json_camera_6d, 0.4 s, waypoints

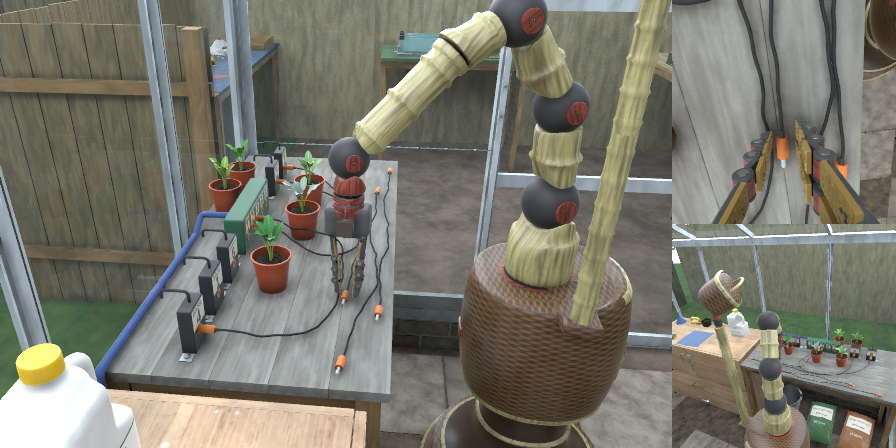R 24 127 1209, -1 92 39, 98 8 -17, 27. Base. Camera 691, 0 -89 -45
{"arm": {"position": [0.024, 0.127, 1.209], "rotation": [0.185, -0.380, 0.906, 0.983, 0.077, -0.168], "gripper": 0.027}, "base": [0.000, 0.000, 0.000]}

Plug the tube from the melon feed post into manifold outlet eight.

{"arm": {"position": [0.024, 0.134, 1.213], "rotation": [0.184, -0.380, 0.907, 0.983, 0.084, -0.165], "gripper": 0.000}, "base": [0.000, 0.000, 0.000]}
